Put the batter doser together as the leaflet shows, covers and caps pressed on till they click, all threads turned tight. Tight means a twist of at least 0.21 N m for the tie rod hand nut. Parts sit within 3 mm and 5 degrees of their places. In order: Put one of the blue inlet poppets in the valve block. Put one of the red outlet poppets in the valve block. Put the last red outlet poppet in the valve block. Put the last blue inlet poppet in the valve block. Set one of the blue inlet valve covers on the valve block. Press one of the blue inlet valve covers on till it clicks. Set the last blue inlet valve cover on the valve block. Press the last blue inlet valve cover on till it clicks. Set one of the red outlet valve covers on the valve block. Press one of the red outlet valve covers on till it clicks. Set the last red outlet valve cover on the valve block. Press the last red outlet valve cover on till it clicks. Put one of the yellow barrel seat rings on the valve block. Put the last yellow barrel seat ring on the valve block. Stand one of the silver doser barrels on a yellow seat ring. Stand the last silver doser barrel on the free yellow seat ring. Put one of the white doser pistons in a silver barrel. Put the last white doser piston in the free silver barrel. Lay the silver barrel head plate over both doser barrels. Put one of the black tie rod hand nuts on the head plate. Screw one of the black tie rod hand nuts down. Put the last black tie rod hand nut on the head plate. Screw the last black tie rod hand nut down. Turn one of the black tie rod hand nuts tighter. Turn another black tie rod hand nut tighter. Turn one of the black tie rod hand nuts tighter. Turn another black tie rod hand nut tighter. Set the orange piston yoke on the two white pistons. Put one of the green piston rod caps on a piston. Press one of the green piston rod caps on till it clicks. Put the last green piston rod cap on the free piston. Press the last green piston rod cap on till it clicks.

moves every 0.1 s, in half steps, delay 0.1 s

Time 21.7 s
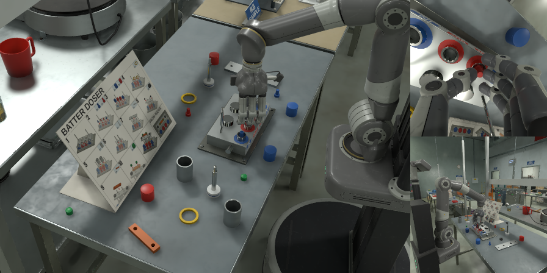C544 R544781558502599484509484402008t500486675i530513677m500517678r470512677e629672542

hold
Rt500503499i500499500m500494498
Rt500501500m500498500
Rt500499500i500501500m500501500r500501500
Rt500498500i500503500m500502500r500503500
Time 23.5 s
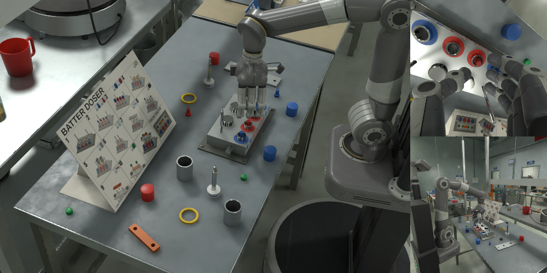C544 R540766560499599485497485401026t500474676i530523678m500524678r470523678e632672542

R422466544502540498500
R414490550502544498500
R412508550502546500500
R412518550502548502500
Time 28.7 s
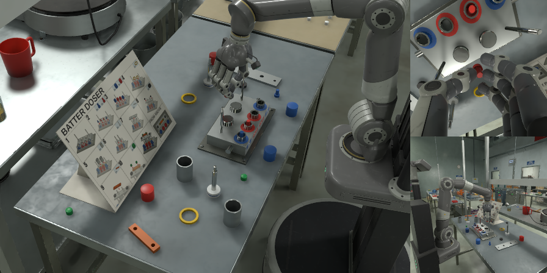C544 R537766575487599492419485443008t500485675i530511677m500516678r470510677e630672543

R595522476498500498500
R579538480498500498500
R550542488e540504506
R522538493
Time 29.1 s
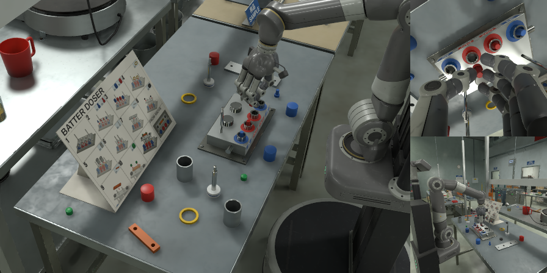C544 R551772571487599491419484443008t500485675i530511677m500516678r470510677e647672544

R506524498
hold
hold
hold
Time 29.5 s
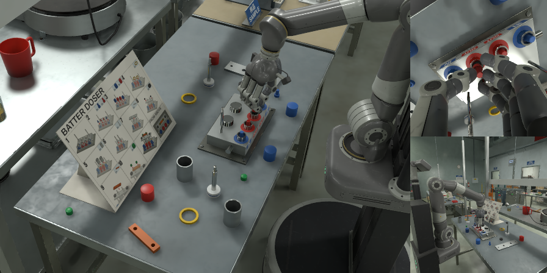C544 R551775571487599491419484443008t500485675i530511677m500516678r470510677e646672544

R500502498498500502500
R500506498
R500508500
R500510500
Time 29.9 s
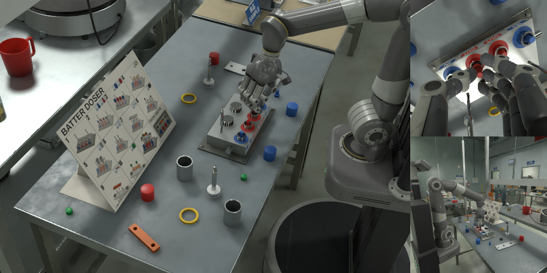C544 R551777571486599490419483443008t500485675i530511677m500516678r470510677e646672544

R500512500
R500512500500500502500
R500512500
R502512500
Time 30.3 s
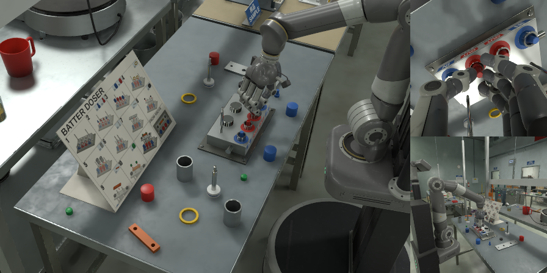C544 R551779570486598490419483443008t500485675i530511677m500516678r470510677e646672544

R500512502
R500510500
R500504500
hold
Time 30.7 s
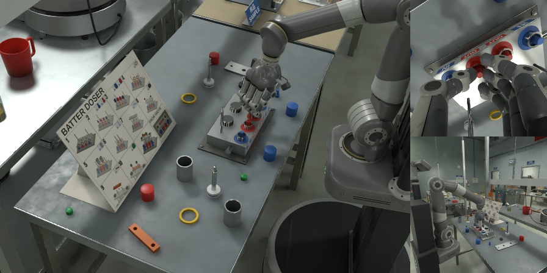C544 R551781571486598490419483443008t500485675i530511677m500516678r470510677e645672544

Rt500504499m500492497
hold
Rt500503499m500494498
Rt500501500m500498500
Rt500499500i500501500m500501500r500501500
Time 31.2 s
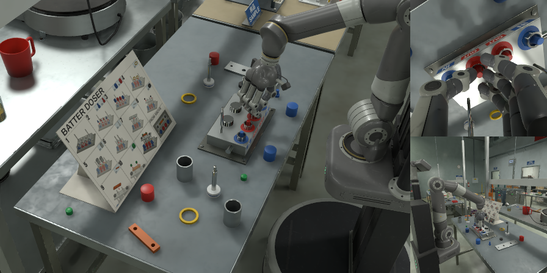C544 R551781571486598490419483443008t500485675i530511677m500516678r470510677e645672544

Rt500498500i500503500m500502500r500503500
Rt500496500i500504500m500503499r500504500
Rt500495500i500505500m500504499r500505500
Rt500492501i500507501m500504500r500507501
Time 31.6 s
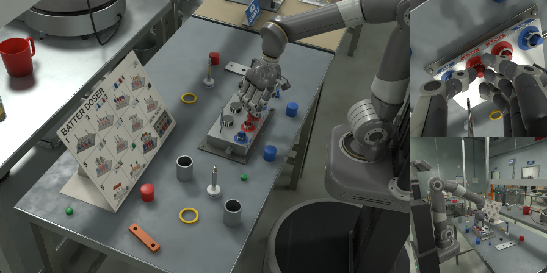C544 R551781571486598490419483443013t500483674i530515677m500520678r470514676e645672544

Rt500491501i500506501m500502500r500507501
Rt500491501i500505501r500506501
Rt500497501
hold
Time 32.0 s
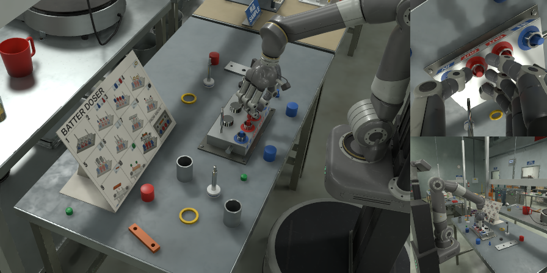C544 R551781571486598490419483443024t500475676i530520678m500522678r470520677e645672544

Rt500502500
Re494498490
hold
Re493500488
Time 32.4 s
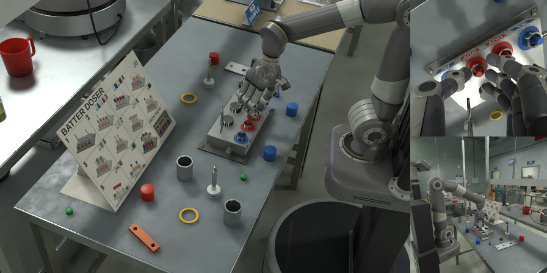C544 R551781571486598490420483443023t500476676i530521678m500522678r470521678e644672543

hold
Re494500490
hold
Re494500490
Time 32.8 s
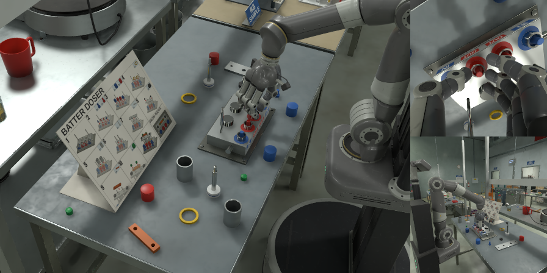C544 R551781571486598490419483443023t500476676i530521678m500522678r470521678e643672541

hold
Re494500490
hold
Re494500490
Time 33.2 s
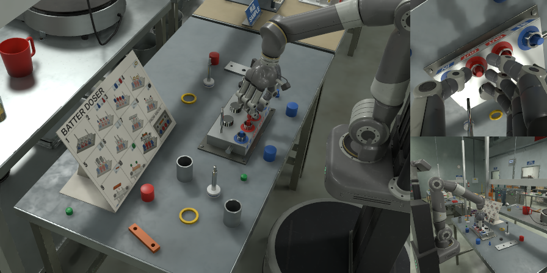C544 R551781571486598490419483443023t500476676i530521678m500522678r470521678e642672539

R500498500t500498500i500503500m500502500r500503500
R500484500
R502468500
R521460511
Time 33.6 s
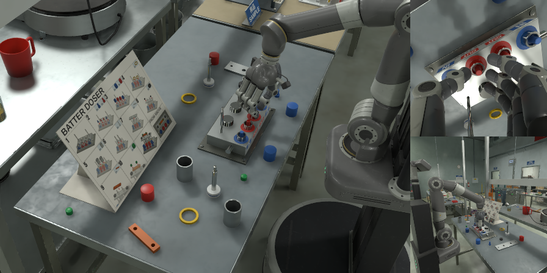C544 R551778571486598490420483443026t500474676i530523678m500523678r470523678e643672537

R545462524500500498500e533504477
R566478541e533506475
R578502555502500496500e525506477
R577518571e508502490
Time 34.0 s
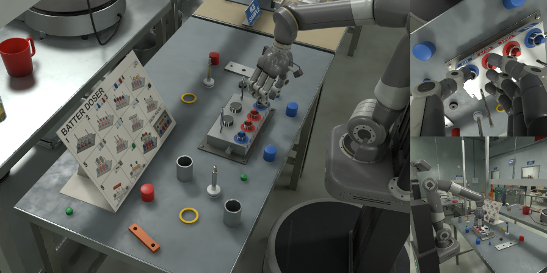C544 R565773579486599491419484443026t500474676i530524678m500524678r470524678e650673531

R566524581504500496500
R546530590504500494500
R530532597
R514536597504500496500
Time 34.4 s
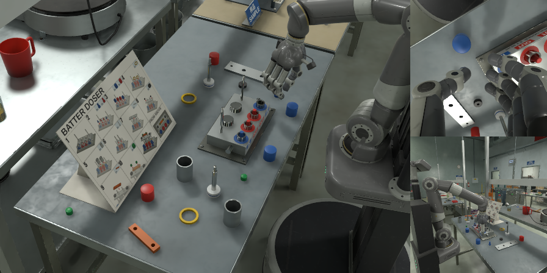C544 R576779599489599492419486443026t500474676i530524678m500524678r470524678e644672536

R506536588504500496500
R501534562
R500530538
R499516516
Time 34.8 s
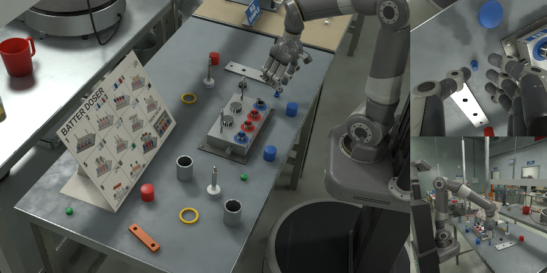C544 R577787613491599493419488443026t500474676i530524678m500524678r470524678e633672546

R498504504
R500500500
hold
R500502500
R500516498
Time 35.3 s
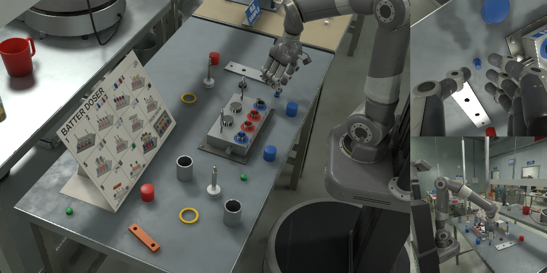C544 R577787614491599493419489443026t500474676i530524678m500524678r470524678e633672546

R500532498502500498500
R498532500
R498524500500500500500
R500514500
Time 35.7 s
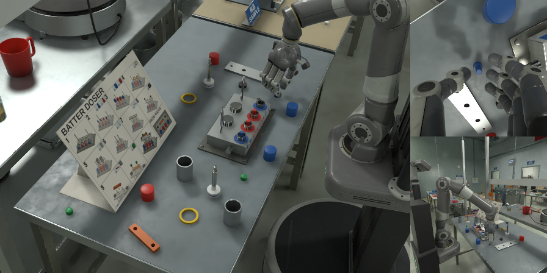C544 R577793614492599494419490443026t500474676i530524678m500524678r470524678e630672549

hold
R502500500
Rt500503500i500497500m500497500r500498500
Rt500510500i500490500m500495500r500490500
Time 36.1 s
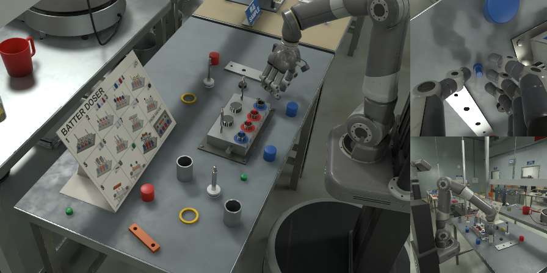C544 R577794614491599494419489443026t500474676i530524678m500523678r470524678e629672549

Rm500495500
Rt500505500i500495500m500495500r500496500
Rt500504500i500496500m500495500r500496500
Ri500498500m500495500
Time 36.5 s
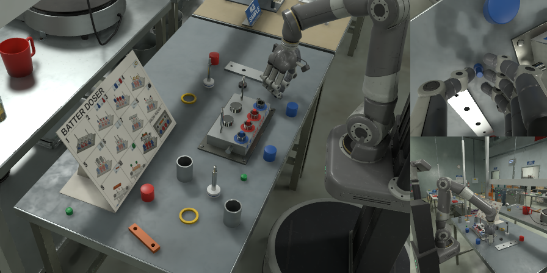C544 R577794614491599494419489443012t500482676i530515678m500517678r470516678e630672549

Rt500503499i500499500m500499500r500499500
Rt500505498i500498499m500499499r500498499
Rt500507497i500497499m500498498r500498499
Rm500497498
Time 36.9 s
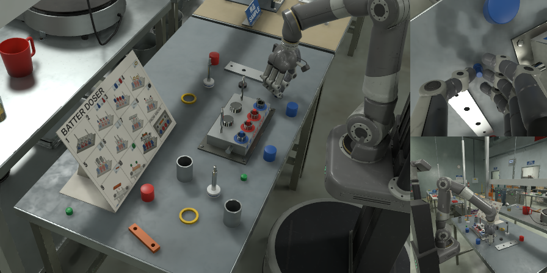C544 R577794614491599494419489443010t500484675i530513678m500517678r470514677e630672549

Rt500506498m500495498r500498499
Rm500494498
Rt500504499
R500498500r500499500
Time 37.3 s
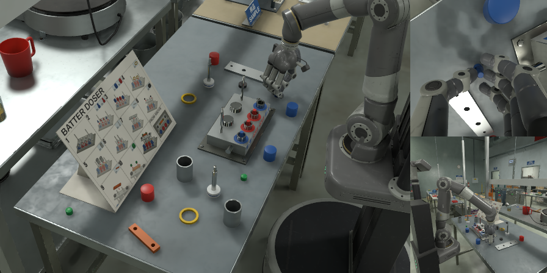C544 R577794614491599494419489443009t500486675i530511677m500518678r470512676e630672549

R500486496i500499500
R501470488
R504458466m500493498r500499500
R505452442498500502500
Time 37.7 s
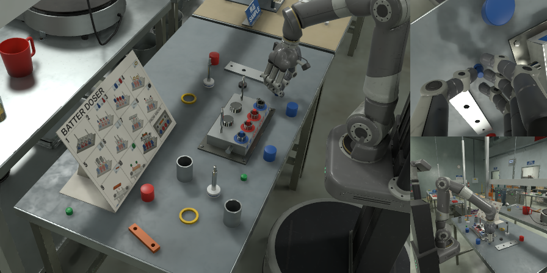C544 R577789610491599494419489443009t500486675i530510677m500518678r470511677e635672545

R499448424
R488446418496500502500t500505498
R465448423496500502500
R443454434496500502500
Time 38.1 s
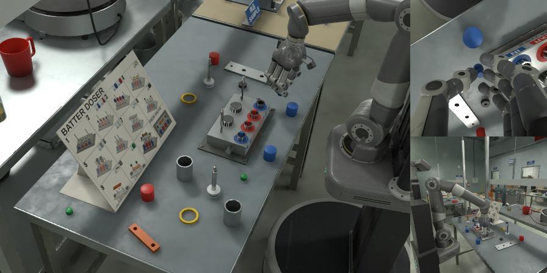C544 R575778595489599493419487443008t500486675i530510677m500518678r470511676e648672534

R428468451496500502500
R424484465496500502500
R443506481
R468522491498500502500
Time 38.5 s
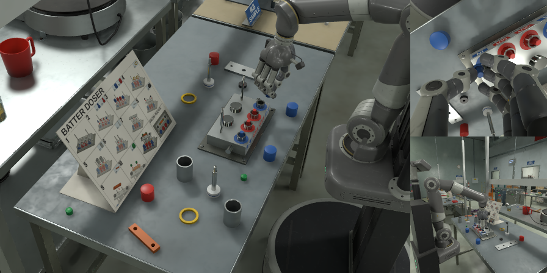C544 R560772585488599491419485443008t500486675i530510677m500518678r470511676e643672536

R488518497t500504499
hold
hold
hold
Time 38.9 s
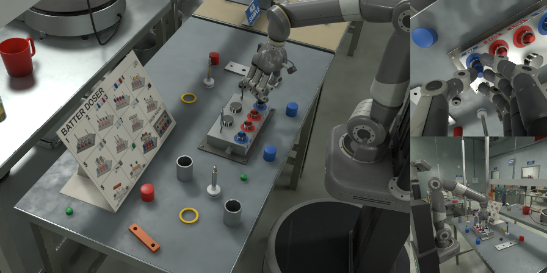C544 R558775584487599491419484443009t500486675i530510677m500518678r470511676e642672537

R500502502t500503499m500494499
R500506502500500498500m500495499
R500510500t500502499r500501501
R500510500i500501500m500496498
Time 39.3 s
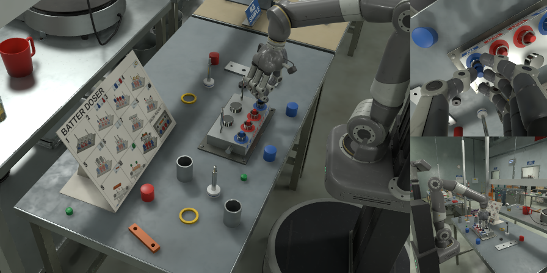C544 R558776585488599491419485443009t500486675i530510677m500518679r470511676e641672538

R502512500t500501500r500501501
R500514500t500501500m500496499
R500514500i500501501m500496499r500501500
R500512500
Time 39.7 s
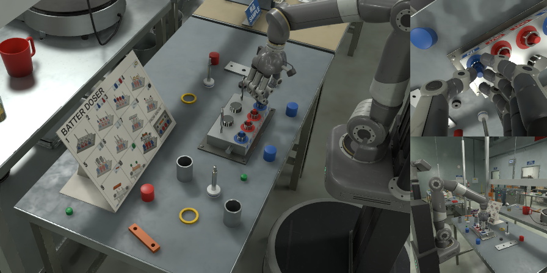C544 R558780584488599491419485443010t500485676i530511677m500517678r470512678e640672539

R500510500m500497499
R500508500t500501499
hold
Ri500501500
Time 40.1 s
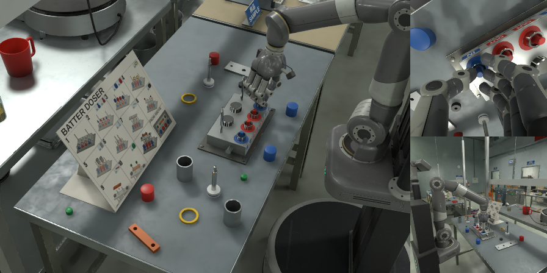C544 R558781585488599491419485443009t500485676i530512678m500517678r470513677e639672539

R500502500
Rt500503499i500499499m500495498r500499500
Rm500496499
Rt500501500i500499500m500499500
